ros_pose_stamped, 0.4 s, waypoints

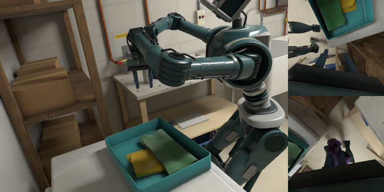R 412 -51 1053, 0 2 -100, -1 -100 -2, 11. L 437 159 1071, 1 0 -100, 100 0 1, 49. Base. Camera 256 1047 1390, 19 -91 -38, -98 -15 -14
right_pose: {position: {x: 0.4123, y: -0.0509, z: 1.0527}, orientation: {x: -1.000, y: 0.003, z: 0.000, w: 0.009}}
right_gripper: {position: 0.0108}
left_pose: {position: {x: 0.4370, y: 0.1586, z: 1.0713}, orientation: {x: 0.708, y: 0.706, z: 0.003, w: 0.002}}
left_gripper: {position: 0.0493}
base: {forward: 0.0000, left: 0.0000, turn_left: 0.000}

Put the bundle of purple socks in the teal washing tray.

right_pose: {position: {x: 0.4126, y: -0.0510, z: 1.0526}, orientation: {x: -1.000, y: 0.001, z: 0.000, w: 0.008}}
right_gripper: {position: 0.0061}
left_pose: {position: {x: 0.4371, y: 0.1587, z: 1.0712}, orientation: {x: 0.708, y: 0.706, z: 0.002, w: 0.002}}
base: {forward: 0.0094, left: 0.0304, turn_left: 0.207}
